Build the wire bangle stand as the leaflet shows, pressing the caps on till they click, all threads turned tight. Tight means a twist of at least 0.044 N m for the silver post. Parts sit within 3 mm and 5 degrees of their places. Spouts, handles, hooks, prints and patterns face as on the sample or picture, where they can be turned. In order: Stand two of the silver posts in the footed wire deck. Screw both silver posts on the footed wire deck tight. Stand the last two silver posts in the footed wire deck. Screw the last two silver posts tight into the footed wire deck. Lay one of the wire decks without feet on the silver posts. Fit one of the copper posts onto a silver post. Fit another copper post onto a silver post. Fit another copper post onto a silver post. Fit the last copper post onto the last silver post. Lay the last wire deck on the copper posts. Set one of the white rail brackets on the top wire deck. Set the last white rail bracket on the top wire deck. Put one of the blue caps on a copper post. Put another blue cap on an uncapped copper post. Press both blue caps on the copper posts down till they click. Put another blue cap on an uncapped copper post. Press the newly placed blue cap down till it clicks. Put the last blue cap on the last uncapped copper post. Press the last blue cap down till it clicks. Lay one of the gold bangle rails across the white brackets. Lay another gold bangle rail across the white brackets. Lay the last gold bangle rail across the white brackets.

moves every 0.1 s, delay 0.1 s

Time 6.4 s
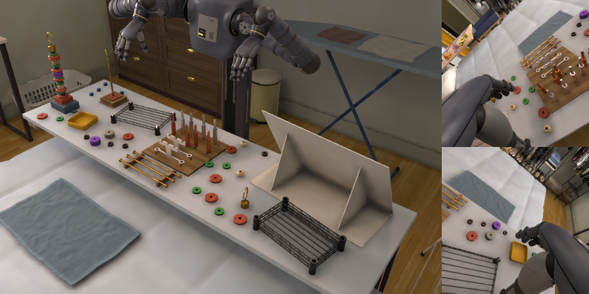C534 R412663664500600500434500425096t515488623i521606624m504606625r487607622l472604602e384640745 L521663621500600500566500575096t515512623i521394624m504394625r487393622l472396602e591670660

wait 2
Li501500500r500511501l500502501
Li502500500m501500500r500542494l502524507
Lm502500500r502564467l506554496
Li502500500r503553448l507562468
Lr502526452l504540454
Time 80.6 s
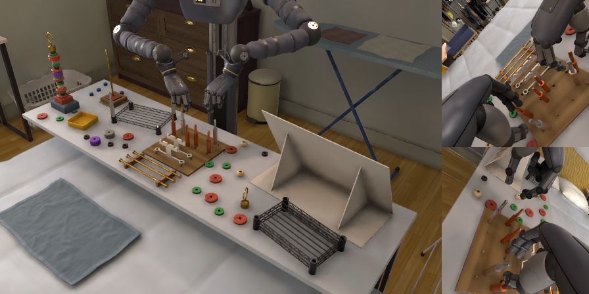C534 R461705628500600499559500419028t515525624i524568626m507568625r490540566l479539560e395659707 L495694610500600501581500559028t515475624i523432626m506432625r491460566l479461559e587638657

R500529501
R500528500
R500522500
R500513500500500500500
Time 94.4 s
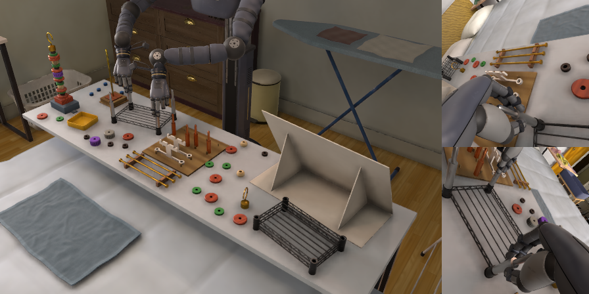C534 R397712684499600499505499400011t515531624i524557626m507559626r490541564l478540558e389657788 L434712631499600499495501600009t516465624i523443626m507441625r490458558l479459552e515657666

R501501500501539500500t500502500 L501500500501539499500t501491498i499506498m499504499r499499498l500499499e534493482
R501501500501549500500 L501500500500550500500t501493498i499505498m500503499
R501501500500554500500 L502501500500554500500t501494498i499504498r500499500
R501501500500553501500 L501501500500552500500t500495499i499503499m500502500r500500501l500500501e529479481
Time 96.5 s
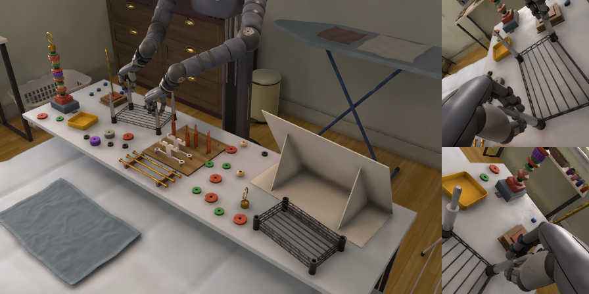C534 R397712684500600500403500525012t515532625i525558626m507560626r490541564l478540558e423673759 L435712631500600500597500475011t516467624i524442626m506440625r490458560l478460554e527642653

R500501500500484499500t500495500i500504500m500504500 L501501500500484500500t500504500i500496500m500496500
R500500500500475500500t500494500i500508500m500507500e482502522 L500501500500475500500t500505500i500492500m500495500r500500501l500500501
R500499500500469500500t500498500m500505500r500500501l500500501 L500501501500469500500t500503500i500492499m500495500r500500502l500500502e514504501
R499499501500466500500i499504499m500502499 L499499502500466500500i499494499m500498500l501501502e512519509
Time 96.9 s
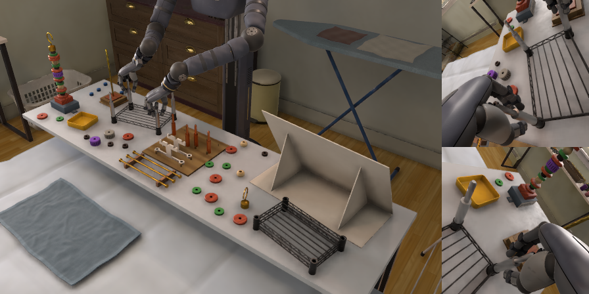C534 R397713684500600500400500503020t515528625i524562626m507564626r490541564l478540558e419674764 L435713631500600500600500497018t516470624i524438626m506436625r490458561l478461555e531642652

R500500501500463500500 L498499502500463500500i500498500r500500502l501501502e508533519
R500500501499461500500r500499501 L499499499500461501500t499500500i500501500r500500502l500500502e501535523
R500500501499458499500l501499501 L500500498500457500500l500500502
R500500501500453499500 L499500499500452500500r500500502
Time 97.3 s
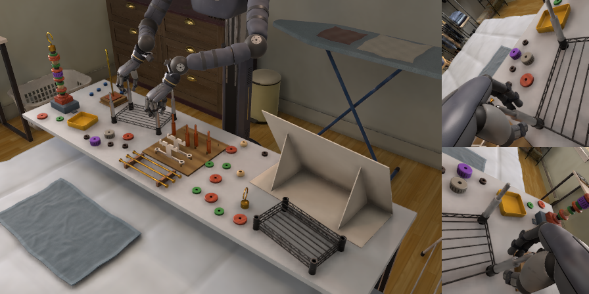C534 R397713684499600500413500451023t515527625i524566625m507566625r490541565l478540559e408673777 L435713632500600500588500548023t516472624i524433625m506434625r490459563l479461558e535653658

R499499500500450500500 L498499500499449500500
R499499500499450499500 L499500500499449499500r500501501
R498499500499457499500e469473511 L499500500499456499500e464508517
R498499500499468499500 L500500501500466499500r500501501
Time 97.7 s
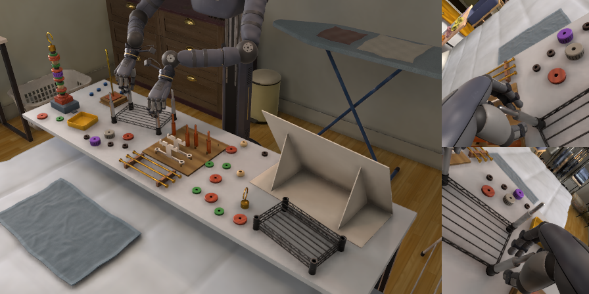C534 R397713685499600501466501406023t515528625i523566625m507566625r490540566l479539560e395664787 L435712631499600500535500594023t515472624i524434625m506434625r490459565l479461559e524661667

R499498499499481499500 L500500500500480499500
hold
R500499500500499500500
R500500500 L501500501500500500500
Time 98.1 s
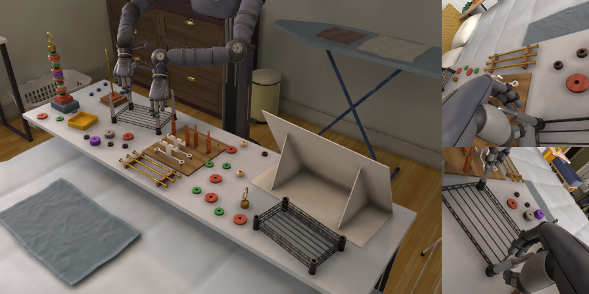C534 R397712685500600500497500400023t515528625i523566625m507566625r490540566l479539560e389658788 L435713631500600500503500600023t515472624i524434625m506434625r490460566l479461559e516662671

L500500501
Rt500502500i500499500m500498500 L500500500t500498500i500501500m500502500
Rt500506500i500496500m500495500 L500500500500501500500t500495500i500504500m500505500
R500500500500502500500 L500500500500502500500
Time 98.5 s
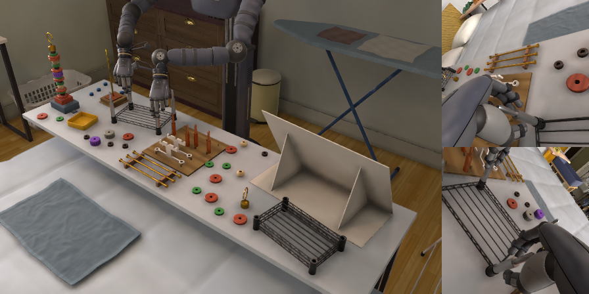C534 R397712685500600500497500400022t515528625i523565625m507565625r490540566l479539560e389658788 L435713631500600500503500600021t515471624i524435625m506435625r490460566l479461559e516662671

R500500500500506500500i500496500m500495500 L500500500500506500500t500496500i500504500m500504500
R500500500500511500500t500503499i500499500m500499500 L500500500500511500500i500501500m500501500
R501500500500523500500t501511497i499496499m499496498r500501498l500501498 L501500500500523500500t501487496i499506499m500506498r500500498l500499499
R501500500501537500500t502520493i499492497m499492496r500500497l501500497 L501500500500537500500t502478492i498509497m499510496r500500497l501500497
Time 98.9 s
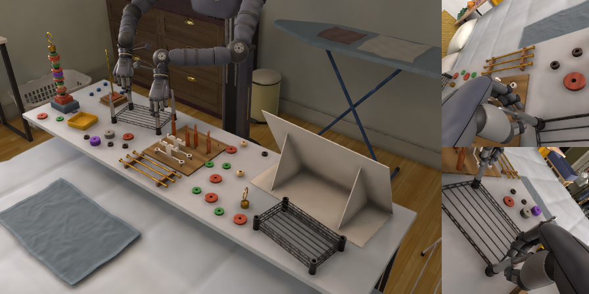C534 R396713685500600500484500401013t515533624i523561625m507561625r490540566l479539560e392661789 L434713631500600500516500599013t515467625i524438625m506439625r490460566l479461559e521662669

R501500499500545500500t503522491i499491496m499490495 L501500500500546500500t501485495i499506498m500507497l501499497e535487480
R501499498500547501500t502520492i499490497r500500497l501500497 L501499499500548500500t501486495i499506498m500508496r500500497
R500499498500546501500r500500497 L501500499501547500500r500500497l501500498
R500499498500544501500i498490497m500490496l500500497e530515469 L500500500501545500500l500500498
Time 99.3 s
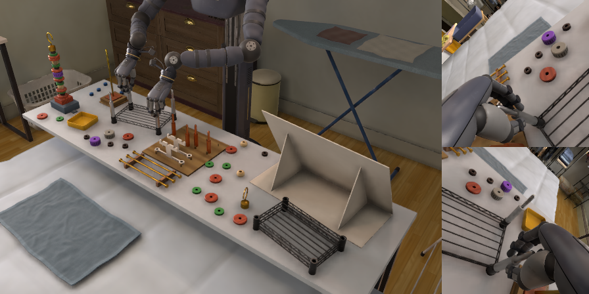C534 R397713685500600500429500430008t515537623i524560625m506560624r490540562l479539556e405671781 L435713631501600499572500569009t516464624i523441625m506440625r491460562l479460556e533656661

R500499499500542500500t503518493r500500497l500500498 L500499500501542501500t500486495r499500497l500500498
R500499499501539500500t503516494i498492497m500492497l500500498 L500499500501539501500e499479485
R500499499501537500500t502513496i499494498m500494498r500501497l500501498 L500499500500537501500t500488496i499505498m499507497r500499497l500499498
R500499500501537501500t502511496i499495498m500495498l500501498 L500499499500537500500
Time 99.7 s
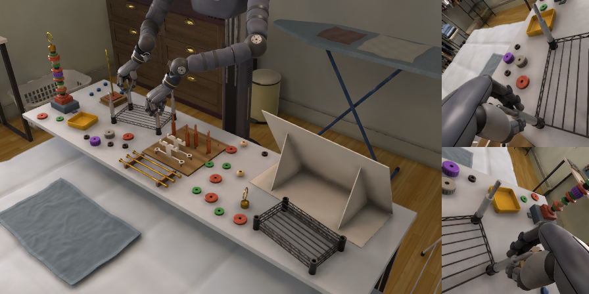C534 R397713684501600500402500482008t515536624i524560625m506559625r491540559l479539554e416674768 L435713631501600500599499516009t516464624i523441625m506440625r490460559l479460554e533648655

R500500500501537501500t502509497 L500499500500538500500i499504499r500499498l500499498
R500500500500535500500t501508497i499496498m499496498r499501498l500501499e518491468 L499499500500536501500r500499498
R500500500500530500500i499496499 L499499500500531501500t499488496i499505498l500499499
R500499500501521500500t501512496i499494498m500495498r499501499l500501499e505491481 L499499501500522500500r499499499l500499499
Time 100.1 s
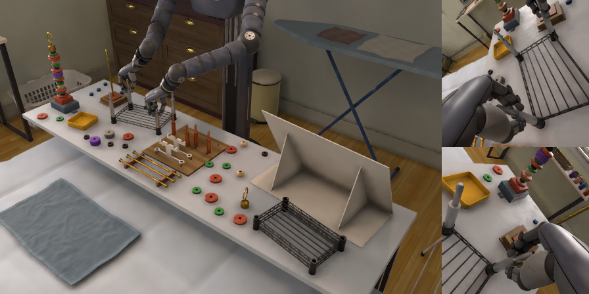C534 R397713684500600500404500528009t515535624i524560625m506559625r490541557l479540552e423673758 L435713631500600500595500470009t516464624i523440625m506440625r490459557l479459552e526646655

R500499501501510500500t502516494i499492498m500493497r500502499 L500499501500511500500
R500499501500503500500t502518494i498491497m500492497 Lt499491497i500504499m500506498r499498499
L500498501500501500500t499492497i500503499m501505498
Rt502517494
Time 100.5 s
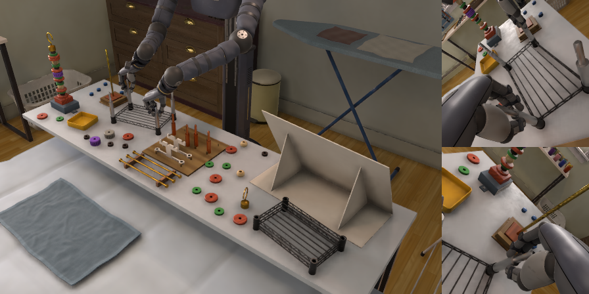C534 R397713684500600500412500547008t515536624i524560625m506559625r490543556l478541551e425670753 L435713631499600500587500451009t516464624i524440625m506440625r490457556l478458551e519645656

Rt502515495i499492498m500493497 L500499501i499503499
Rt501512496i499494498m500494498 Lt499492498m500505498
R500500500500499500500t501506498i499497499m500497499 L500499500500499500500t499496499i500501500m500502499
R499500500500498500500t500499500i499500500m499500500 L500499500500498500500t501500500i500499500m500499500
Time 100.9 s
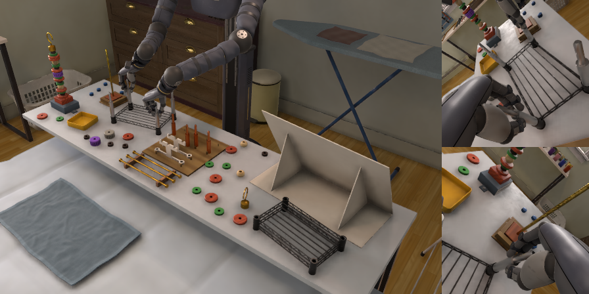C534 R397713684500600500411500546009t515536624i524560625m506559625r490543556l478541551e425670753 L435713631500600500587500451010t515465624i523441624m507440625r489457556l478458551e519645656

R499500500500494500500t500498500i500502500m500502500 L500499500500494500500t500501500i500498500m500498500
R499500500500489500500t500498500i500503500m500503500 L499499500500489500500t500503500i500497500m500497500
R499500500500479500500t500497500i500504500m500504500 L499500500500479499500t500503500i500496500m500497500
R499499500499470500500m500504500 L500500501500469500500
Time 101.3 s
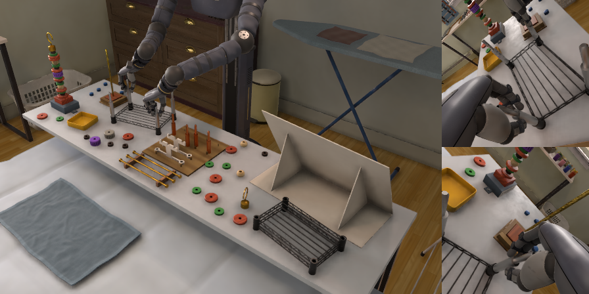C534 R396713684500600500406500535014t515533624i523563625m506561625r490543556l478541551e422672757 L435712631500600500593500462015t515468624i524438625m507437625r489457556l478458551e524646656

R500500501499464500500i500501500e477505533 L501500502500463500500t500502500i500499500m500498500
R501500501500463500500t500498500i500499500 L500500502500462500500t500502500r500501502l500501501e522511504
R500500501500464500500i500499500r500498502l500499501 L499500501500462501500i500499501r500502506l501502505
R500500501500463499500t500498500i500501500m500501500r500499504l500499503 L499501500500460500500t500502500r500502504l500502504
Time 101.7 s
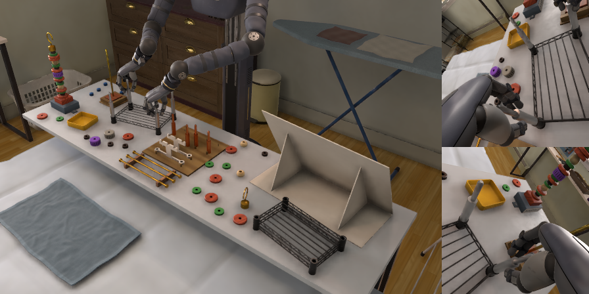C534 R396712684499600500400499491019t515531624i523564625m506565625r490543556l478541551e415673767 L435712631500600500600500507019t515470624i524436625m507435625r489457556l478458551e532648656

R500500500500461499500r500497505l501497504 L499499499500459500500r500502506l501502506
R500500500499459500500r500499506l501499506e470487531 L499500500500457500500r500501505
R500500501499456500500t500499500l500500504 L500500500500453500500l501500504
R499499501500454499500r500500504l500500503 L499500500500451500500l501500502
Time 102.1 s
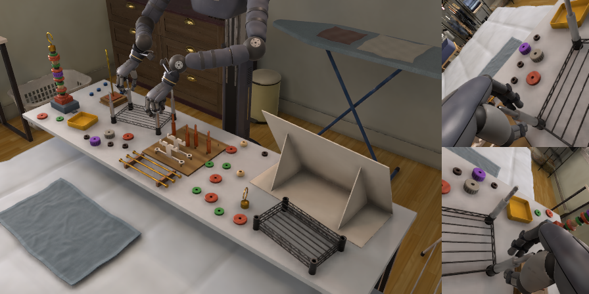C534 R397713684499600500427500432021t514529624i523565625m506565625r490540562l479539556e400668783 L435712631500600500573500568022t515472624i524435626m507435625r490460564l478461558e531657662

R499499500500453499500l500500502 L499500500499451500500r500500502
R498500500499457499500r500500502 L500501500500454499500
R498499500499465499500l501500502 L500501500500463499500
R499499499499476499500r500500501 L500501500500475499500
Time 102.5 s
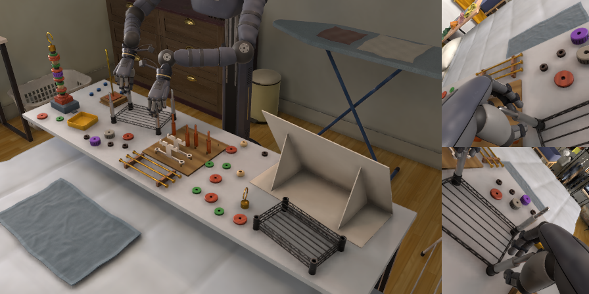C534 R397713685499600500477500403022t514528624i523565625m506566625r490540565l478539559e391661788 L434712631499600500522500598022t515472624i524435626m507435625r490460566l479461559e521662669

R500499499 L501501500500488499500
R500500500500497500500 L501501500500496499500
L501500500
hold
